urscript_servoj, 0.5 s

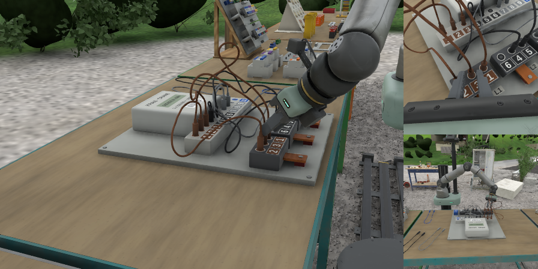R joints -73 52 0 79 -48 69 128, 354 520 888, 63 -33 -71, -47 -89 0, 22. Torso joints 502. Base. Camera 195 1307 1170, 34 -87 -35, -93 -36 -1
servoj([-1.2824, 0.9113, 0.0052, 1.3812, -0.8424, 1.2022, 2.2330])
rq_move(205)
set_torso([0.502])
set_base([0.000, 0.000, 0.0000])

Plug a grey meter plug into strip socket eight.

servoj([-1.2651, 0.7327, 0.0402, 1.3541, -0.7573, 1.3266, 2.0740])
